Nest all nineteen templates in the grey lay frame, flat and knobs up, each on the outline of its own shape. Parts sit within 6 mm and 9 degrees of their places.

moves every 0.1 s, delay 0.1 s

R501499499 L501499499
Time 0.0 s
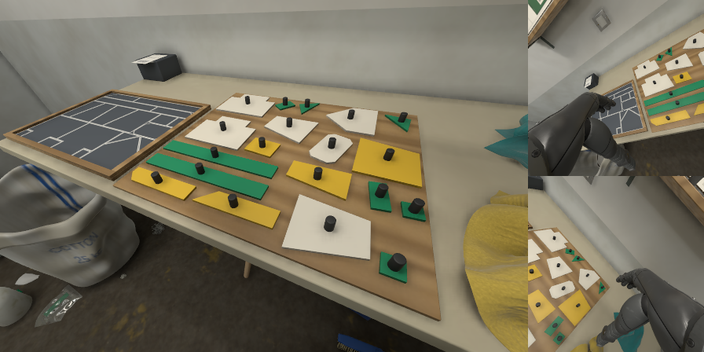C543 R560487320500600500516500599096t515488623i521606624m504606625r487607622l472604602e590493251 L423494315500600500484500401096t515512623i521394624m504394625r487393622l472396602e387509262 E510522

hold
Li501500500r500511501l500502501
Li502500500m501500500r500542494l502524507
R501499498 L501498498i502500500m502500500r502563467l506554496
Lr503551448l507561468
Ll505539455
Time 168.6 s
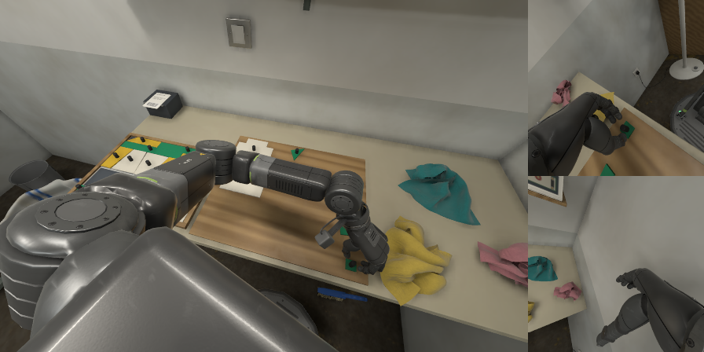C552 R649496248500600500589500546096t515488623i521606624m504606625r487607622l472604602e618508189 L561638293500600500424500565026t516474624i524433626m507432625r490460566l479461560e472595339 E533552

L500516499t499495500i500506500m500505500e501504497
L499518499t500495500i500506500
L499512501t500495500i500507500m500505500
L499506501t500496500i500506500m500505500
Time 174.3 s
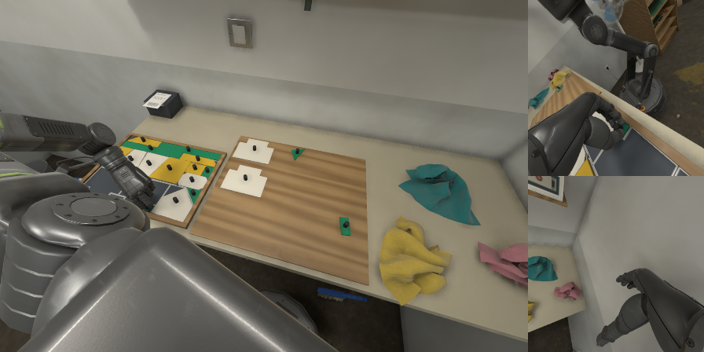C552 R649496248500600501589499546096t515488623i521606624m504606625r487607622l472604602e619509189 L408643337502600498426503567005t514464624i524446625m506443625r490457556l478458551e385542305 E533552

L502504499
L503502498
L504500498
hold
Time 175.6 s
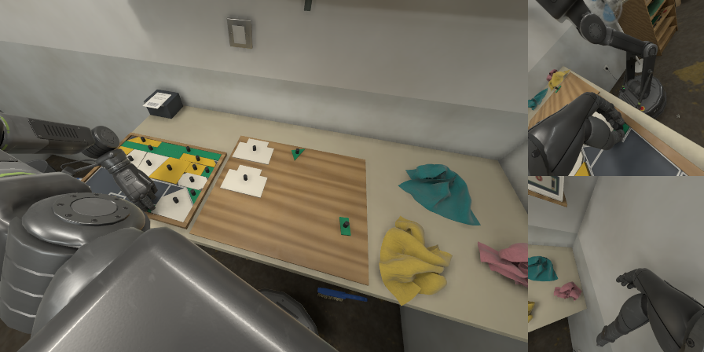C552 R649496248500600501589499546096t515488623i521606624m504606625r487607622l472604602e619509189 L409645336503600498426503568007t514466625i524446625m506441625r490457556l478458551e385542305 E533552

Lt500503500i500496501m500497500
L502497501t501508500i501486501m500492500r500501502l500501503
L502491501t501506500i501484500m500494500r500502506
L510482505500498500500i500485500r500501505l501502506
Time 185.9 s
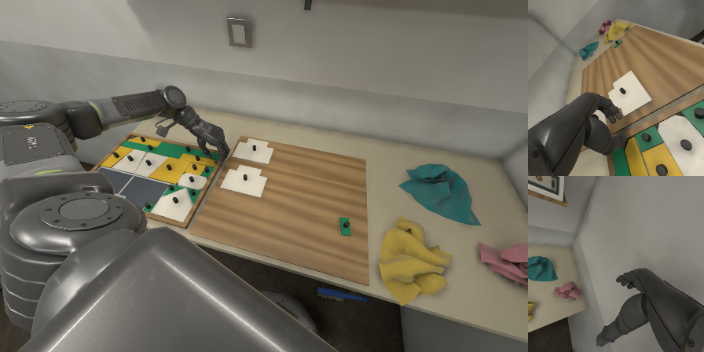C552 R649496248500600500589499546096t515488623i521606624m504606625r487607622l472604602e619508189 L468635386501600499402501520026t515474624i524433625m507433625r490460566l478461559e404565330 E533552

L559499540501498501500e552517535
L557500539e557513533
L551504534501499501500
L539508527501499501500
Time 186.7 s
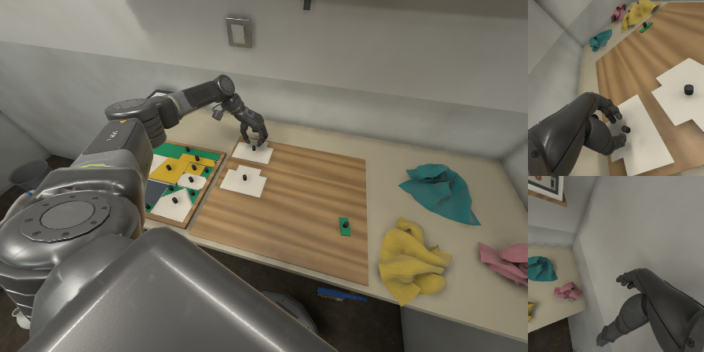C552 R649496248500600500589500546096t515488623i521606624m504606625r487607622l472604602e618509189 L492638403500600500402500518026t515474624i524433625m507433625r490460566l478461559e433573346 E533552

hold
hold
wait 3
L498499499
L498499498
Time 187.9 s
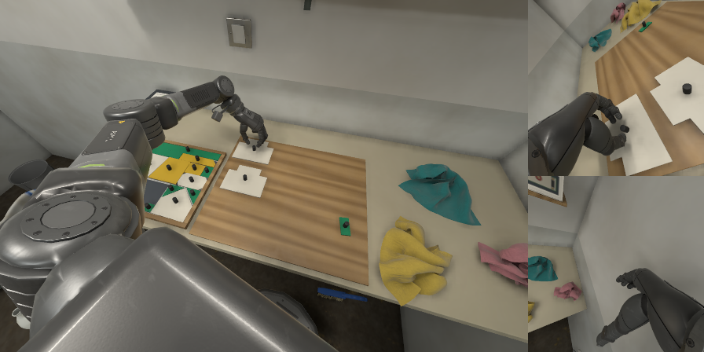C552 R649496248500600500589500546096t515488623i521606624m504606625r487607622l472604602e618508189 L492638403500600500402500518026t515474624i524433625m507433625r490460566l478461559e433573345 E533552

L500517499t500496500i500505500m500504500
L500512499t500496500i500505500m500505500
L500506499i500505500
Lt500496500i500506500m500505500
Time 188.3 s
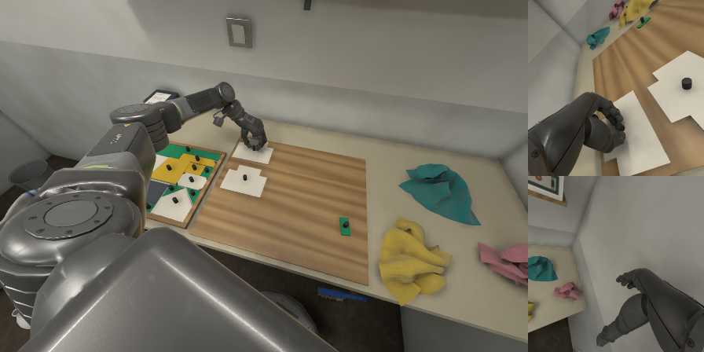C552 R649496248500600500589500546096t515488623i521606624m504606625r487607622l472604602e618508189 L492644402500600500402500519014t515468624i524439626m507439625r490460566l478461559e434576345 E533552

L500500500t500496500i500506500m500505500
Lt500496500i500506500m500505500
Lt500501500i500506500m500499500
Lt500495498i499503498m499502498r500500499
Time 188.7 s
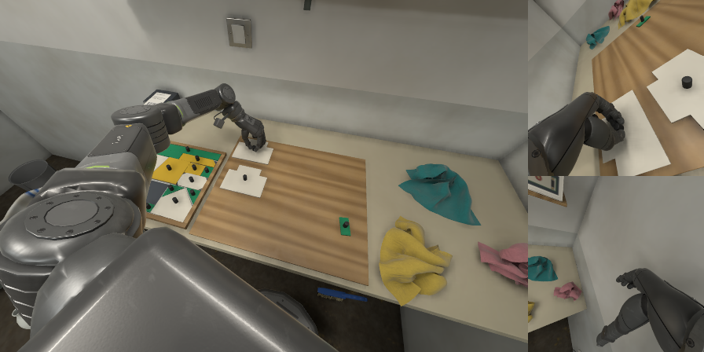C552 R649496248500600500589500546096t515488623i521606624m504606625r487607622l472604602e618508189 L492645403500600500402500518007t515466625i525445626m507443626r490460566l478461559e435576345 E533552

Lt501489496i498504497m499505497r500500497l501500498
Lt501486496
Lt501490497r500500497l501499497
L500497499t501492498r500500497
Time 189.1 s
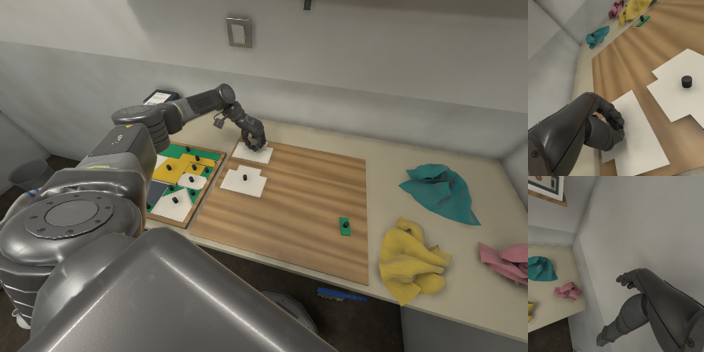C552 R649496248500600500589500546096t515488623i521606624m504606625r487607622l472604602e619508189 L492645402500600500402500518005t515464624i524446625m506442625r490460564l479461558e435576345 E533552

L500491499l501500498
L498484499500499500500t501491497r500500497l500500498
L491474498500494500500
L482469494500488500500i499505498r500499497l500500498
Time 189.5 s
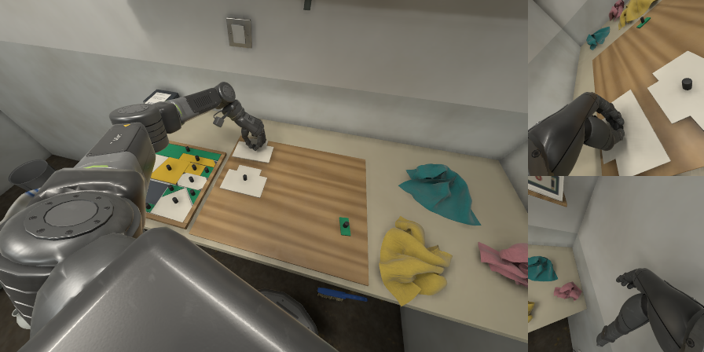C552 R649496248500600500589500546096t515488623i521606624m504606625r487607622l472604602e618508189 L491642402500600500402500518005t515464624i524445625m506442625r490460560l479460555e431574344 E533552

L467475490500478500500t501489497i499506498m500506498r500499497l500499498
L455486485500470500500t501488496i498507498m500507497l500499498
L446495483500464500500r500499498l500499498
L446498482501463500500t501488496m500508497
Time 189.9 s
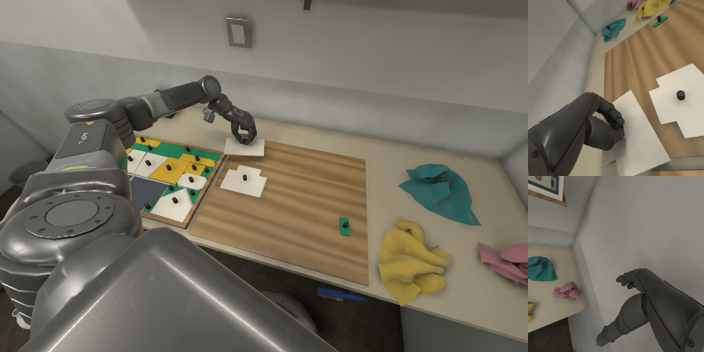C552 R649496248500600500589500546096t515488623i521606624m504606625r487607622l472604602e618508189 L479634399499600500401499487004t515464624i524446625m506442625r490459557l478459552e410567335 E533552

L446499482501462500500r500499499l500499499
L446499482501462500500
L446499482500462499500
L446499482500463499500
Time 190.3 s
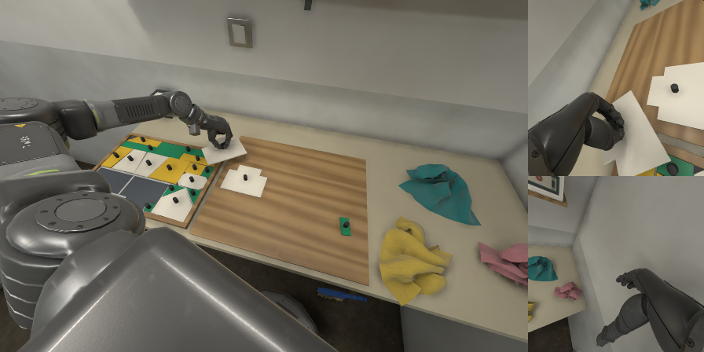C552 R649496248500600500589500546096t515488623i521606624m504606625r487607622l472604602e619508189 L458634392499600502419500442004t515464624i523446625m506443625r490458556l478458551e394555320 E533552

L448499483500463499500
L449499484500464500500e482479470
L449498484501463500500
L448498484501463500500
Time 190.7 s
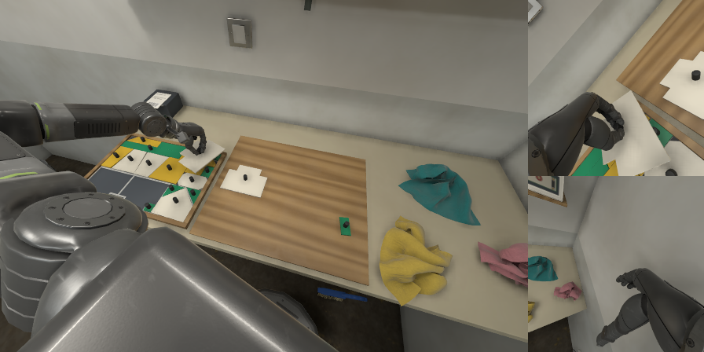C552 R649496248500600500589499546096t515488623i521606624m504606625r487607622l472604602e619508189 L438634386499600501454501411004t515464624i523446625m506443625r490458556l478458551e386546308 E533552

L446499483501462500500
L447499484501462499500
L447499485501462499500
L447499485501462500500
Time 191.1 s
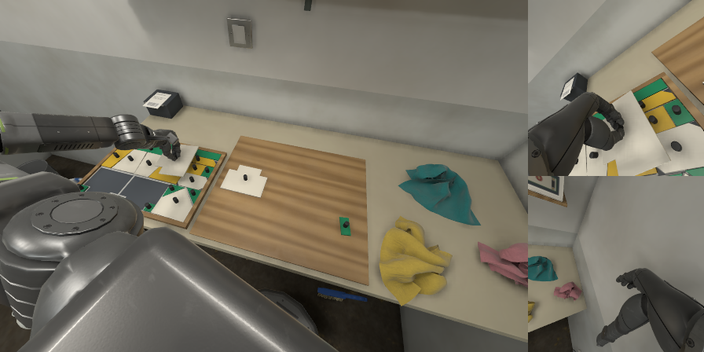C552 R649496248500600500589499546096t515488623i521606624m504606625r487607622l472604602e619509189 L418634379499600502502502400004t515464624i523446625m506443625r490458556l478458551e382542298 E533552

L447500484501462500500e494500481
L447500483501462500500e495501483
L446499483501462499500e496501485
L447499484500462499500
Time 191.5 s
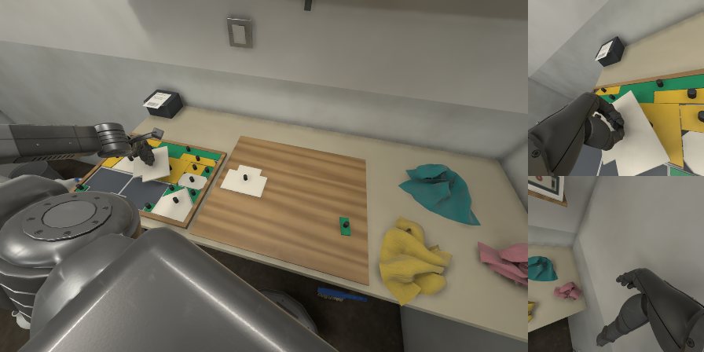C552 R649496248500600500589499546096t515488623i521606624m504606625r487607622l472604602e619509189 L398634373498600503549504413004t515464624i523446625m506443625r490458556l478458551e380542291 E533552

L446499484501462499500
L447499484501462500500
L448500484501464500500
L450501485500465500500
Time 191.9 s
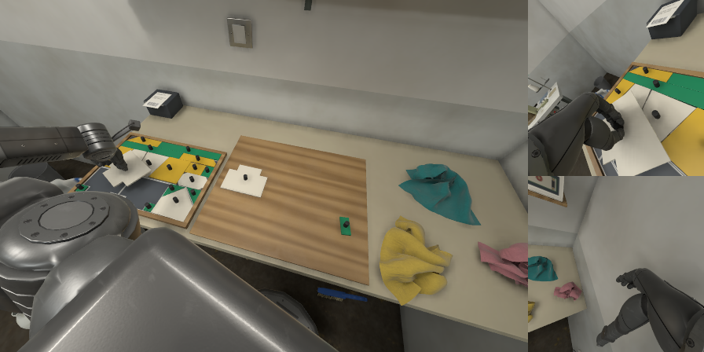C552 R649496248500600501589499546096t515488623i521606624m504606625r487607622l472604602e619508189 L377634366498600504585504447004t515464624i523446625m506443625r490458556l478458551e380542289 E533552

L459508487500471499500
L471514491500479500500
L485517495500488500500t500488496r500499499
L494513499
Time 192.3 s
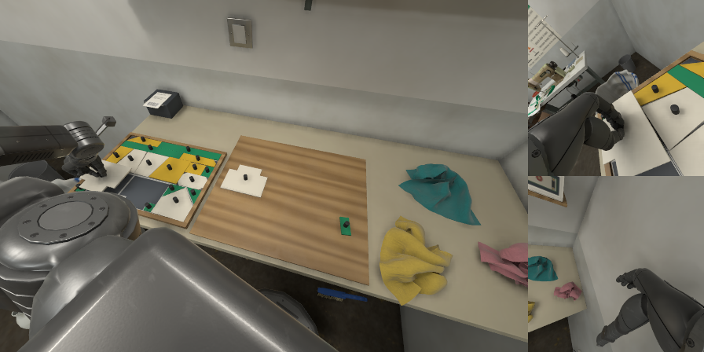C552 R649496248500600501589499546096t515488623i521606624m504606625r487607622l472604602e619508189 L362638362498600504598503479004t515464624i523446625m506443625r490458556l478458551e381544292 E533552

L500507500
hold
hold
hold
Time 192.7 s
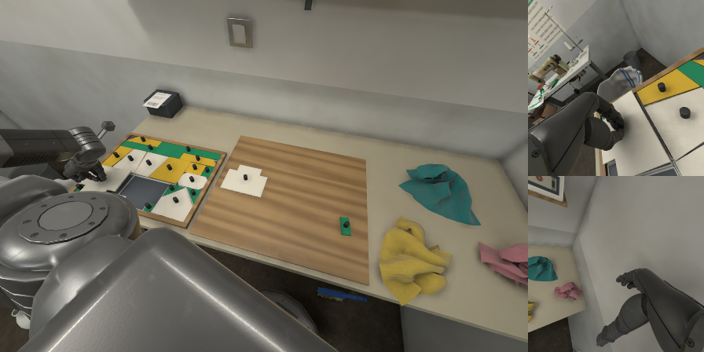C552 R649496248500600500589499546096t515488623i521606624m504606625r487607622l472604602e619508189 L361641361498600504598503481004t515464624i523446625m506443625r490457556l478458551e381544293 E533552

hold
hold
L503498502
hold
hold
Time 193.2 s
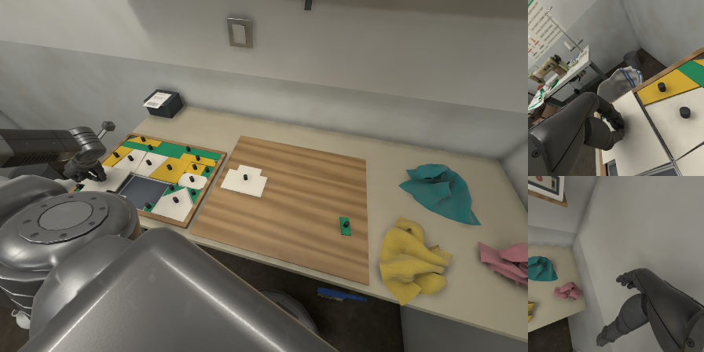C552 R649496248500600500589499546096t515488623i521606624m504606625r487607622l472604602e619508189 L362641362498600504598503481004t515464624i523446625m506443625r490457556l478458551e381544294 E533552

hold
L502499502498502501500
L503499502497504503500
L503501502497504502500
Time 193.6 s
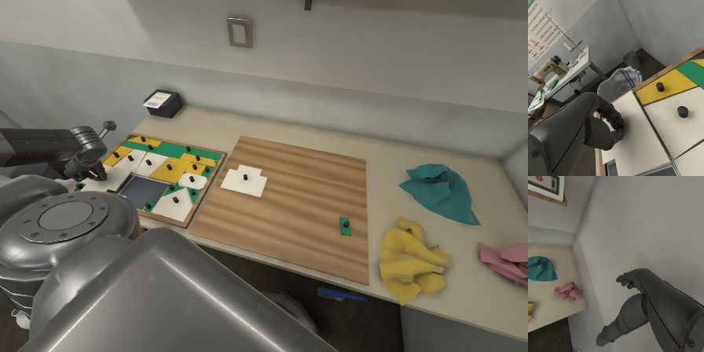C552 R649496248500600500589499546096t515488623i521606624m504606625r487607622l472604602e619508189 L362641362497600502598504479004t515464624i523446625m506443625r490457556l478458551e381544294 E533552

L502504501
L501506501
L501507500
L501505501
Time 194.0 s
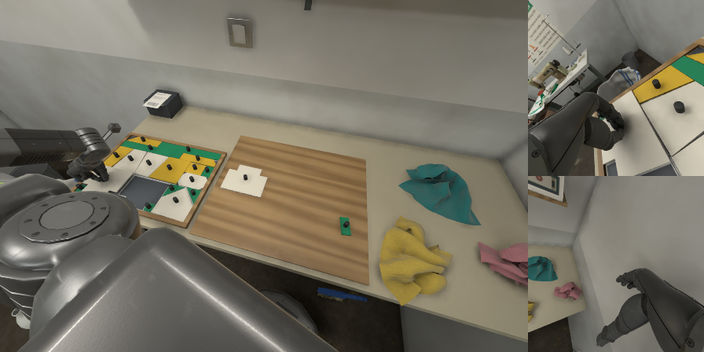C552 R649496248500600500589499546096t515488623i521606624m504606625r487607622l472604602e619508189 L362643362496600501597504477004t515464624i523446625m506443625r490457556l478458551e382545296 E533552

L500503501
L500501502
L500500501500499501500
hold
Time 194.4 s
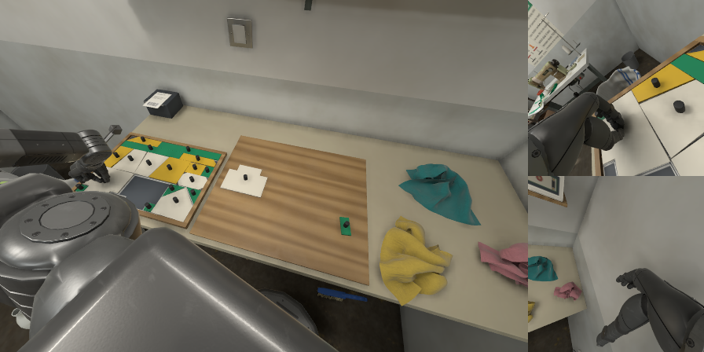C552 R649496248500600500589499546096t515488623i521606624m504606625r487607622l472604602e619508189 L362644363496600501597505478004t515464624i523446625m506443625r490457556l478458551e382546297 E533552

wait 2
Lt500494498i500503499m500504498
L501500501t500499500i500500501m500501500
Lt500501500i500499500m500499500
Lt500501500i499498500m500498500
Lt500502500i500497499m500497500
L501499501t500503500i500497500m500497500
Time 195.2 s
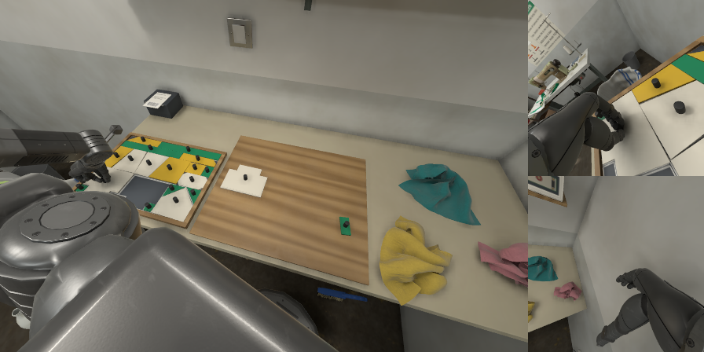C552 R649496248500600501589499546096t515488623i521606624m504606625r487607622l472604602e619508189 L362644363495600501597505478008t515466624i523444626m506441626r490457556l478458551e382546298 E533552

L501493500t500508500i501487500m500491500r500502504l501502502e498500494
L505486499500501500500t500510500i500489500m500493500l500501503e496499488
L519477497499505500500t500505500i500493500r500502507l501502505
L537473495499509499500l500501503
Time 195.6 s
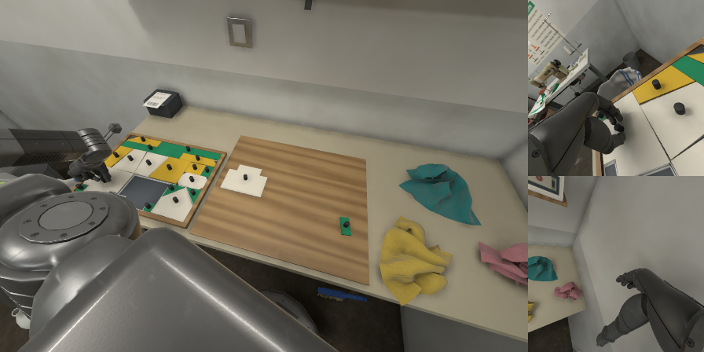C552 R649495248500600500589499546096t515488623i521606624m504606625r487607622l472604602e619508189 L363641362495600501597505477026t515474624i524433626m506433626r490459559l478459553e381545294 E533552

L556479493499513499500r500501504
L569488491499516500500l500500502
L576496489499518500500r500500502
L577499489499518499500r500500502
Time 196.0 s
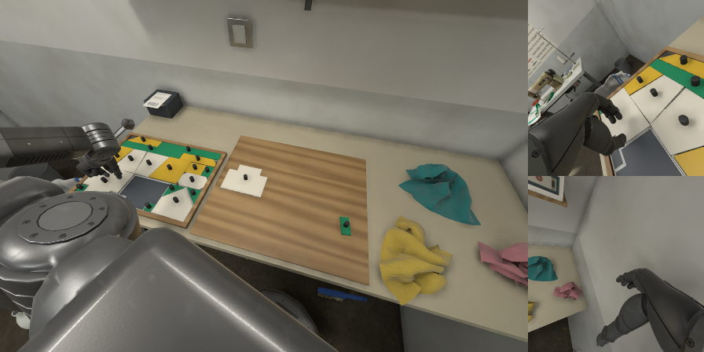C552 R649496248500600501589499546096t515488623i521606624m504606625r487607622l472604602e619508190 L383635360496600500592504461026t515474624i524433626m506432626r490460564l478460557e380543292 E533552

L577500488499518499500l500500502e504508516
L577500488499518499500e506512522
L577499488499518499500
L577500488499518499500l501501501
